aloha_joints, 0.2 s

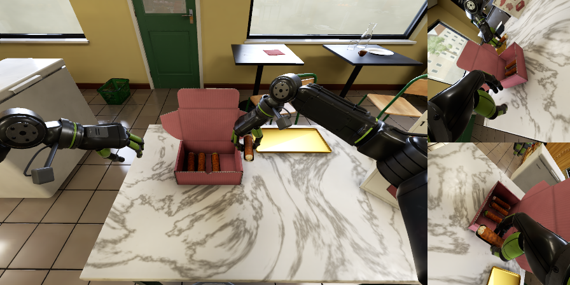R joints 81 34 -72 86 93 -79 -36, 517 -110 138, 5 -20 -98, 9 98 -19, 27, tips 15 25 124, 24 67 125, 6 67 125, -10 42 56, -22 41 51. L joints 59 79 -52 120 100 -51 -36, 436 252 176, 31 -5 -95, -38 91 -17, 34, tips 15 -22 125, 24 -71 126, 6 -71 125, -10 -40 66, -22 -39 60. Torso joints 373. Base. Camera 104 2 547, 72 1 -69, 1 -100 0
[1.024, 1.386, -0.907, 2.099, 1.752, -0.892, -0.621, 0.35, 0.015, -0.022, 0.125, 0.024, -0.071, 0.126, 0.006, -0.071, 0.125, -0.010, -0.040, 0.066, -0.022, -0.039, 0.060, 1.407, 0.598, -1.256, 1.505, 1.625, -1.374, -0.632, 0.28, 0.015, 0.025, 0.124, 0.024, 0.067, 0.125, 0.006, 0.067, 0.125, -0.010, 0.042, 0.056, -0.022, 0.041, 0.051, 0.373, 0.000, 0.000, 0.000]

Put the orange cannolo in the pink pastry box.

[1.024, 1.386, -0.908, 2.100, 1.753, -0.891, -0.621, 0.35, 0.015, -0.022, 0.125, 0.024, -0.071, 0.126, 0.006, -0.071, 0.125, -0.010, -0.040, 0.066, -0.021, -0.039, 0.060, 1.390, 0.475, -1.266, 1.407, 1.607, -1.358, -0.686, 0.13, 0.016, 0.039, 0.121, 0.023, 0.061, 0.123, 0.006, 0.060, 0.122, -0.011, 0.042, 0.056, -0.021, 0.041, 0.051, 0.373, 0.000, 0.000, 0.000]
